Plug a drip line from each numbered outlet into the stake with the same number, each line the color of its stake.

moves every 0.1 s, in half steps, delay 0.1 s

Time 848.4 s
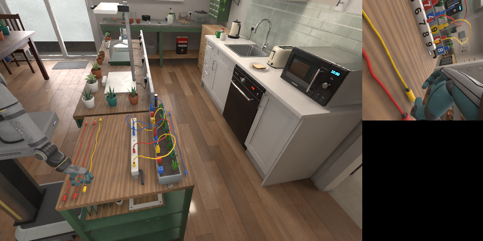C539 R398694360508591460598500519012t514522591i514557591m505536562e337581389

R502534499
R500524500
R500514500
hold
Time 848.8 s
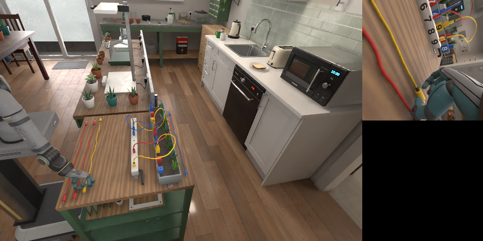C539 R399700360508591460598500519012t514522591i514557591m505536562e340585386

hold
hold
hold
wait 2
R501500502
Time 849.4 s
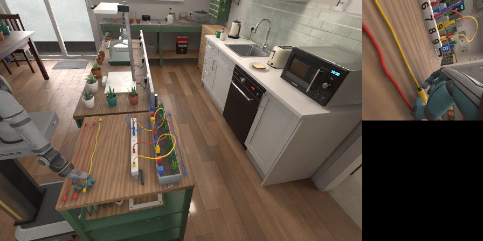C539 R398701360508591460598500519012t514522591i514557591m505536562e340586386

hold
hold
hold
hold
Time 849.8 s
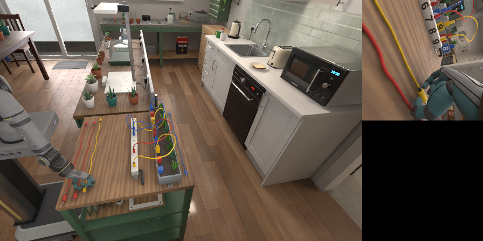C539 R399701360508591460598500519012t514522591i514557591m505536562e341586386

R500500500
Rt501505500i501495501
hold
Ri501495500
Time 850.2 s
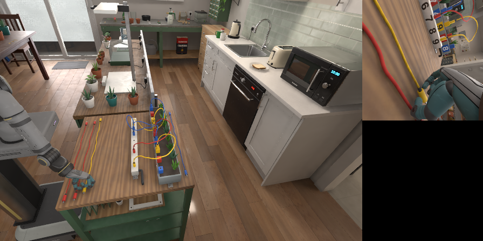C539 R399701360508591460598500519011t514522591i515556592m505536562e341586386

Ri500494500
Ri500494500
Rt500502500i500495500
Rt500501499i501497498
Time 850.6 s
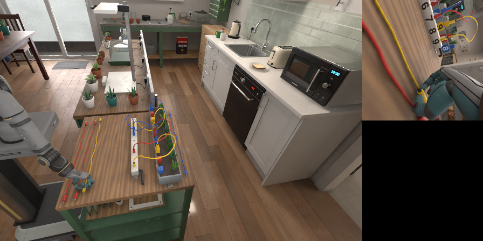C539 R398701360508591460598500519004t515526591i515549592m505536562e341586386

Rt501508496i502491495m500500498
Rt502514492i503486491m500500497
Rt502515492i503486491
R501482502i503486491m500500497
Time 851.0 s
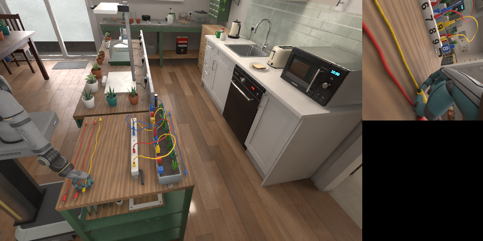C539 R398701360508591460598500519002t515527590i516547592m505536561e341586386

R502452503t501511495i502489494m500500497
R507414510502502499500t500506498i501493497
R514382520508506497500m500500497
R522366536518512490500
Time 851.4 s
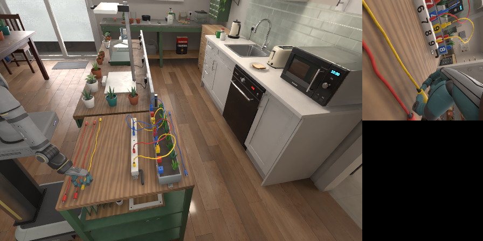C539 R399694360508591460598500519002t515528590i516547592m505536557e337581389

R531364549532520483500t501507496i502492495m500500497
R538378559543528478500t501509496i502490494
R543398567550532473500t501510495i502489493m500501498
R547422572553534471500t501512494i502488492
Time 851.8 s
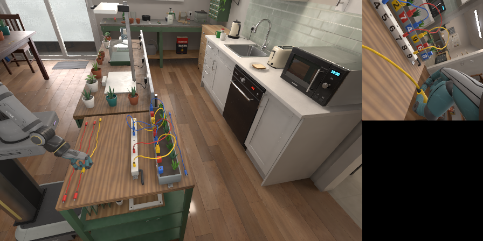C539 R404671369512596474599489507002t514527590i516547592m505536554e321571394

R546440575555534470500t502513494i502487492m500501499
R546456575555532470500t502514493i501486491
R546468575555532470500t503514493
R547478577555534470500
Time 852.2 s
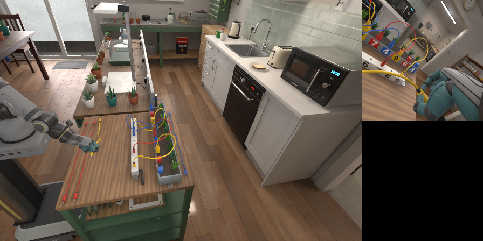C539 R412659382527596502595474480002t514528590i516547592m505537553e317569396

R547488577555534470500
R546496578553534468500e538514491
R546504578553534468500
R546514578553534471500
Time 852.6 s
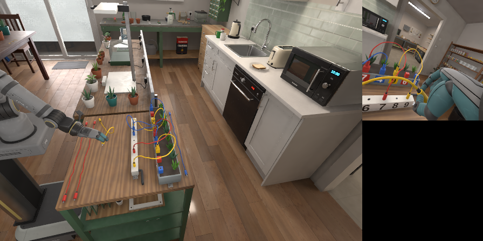C539 R421655397547585525582469452002t514528590i516547592m505538553e321570398

R546522578553534471500
R547530579553534471500
R547538579555534470500
R546550582555534470500
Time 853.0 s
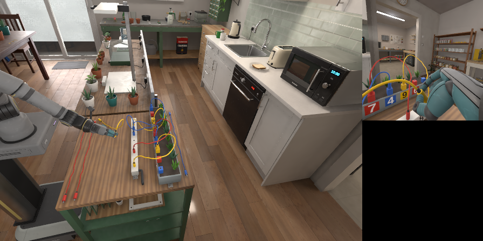C539 R430658411567564538564476427002t514528590i516547592m505538553e333577393

R546562582553534471500
R544578579548532475500
R541594571537526480500
R530596555524516486500
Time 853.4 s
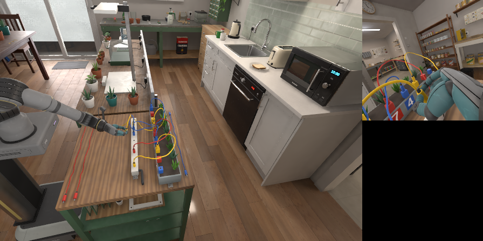C539 R438667426584538539545493411002t514528590i516547592m505538553e352596391

R518586534
R507558517
R502530506
hold
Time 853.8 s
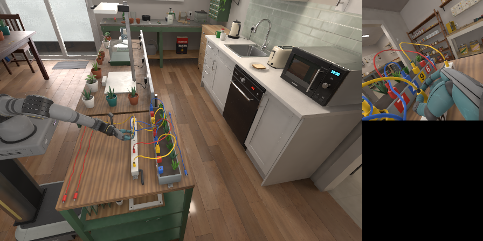C539 R443682433589529536538500407002t514528590i516547592m505538553e362613397

hold
hold
hold
hold
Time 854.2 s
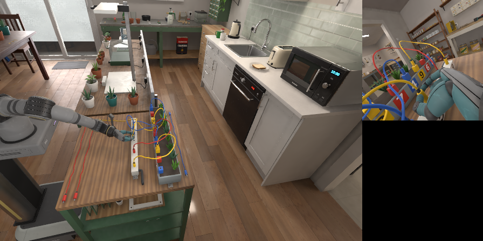C539 R443683434589529537538500408002t514528590i516547592m505538553e363614397

R501498497
Re499504496
hold
hold
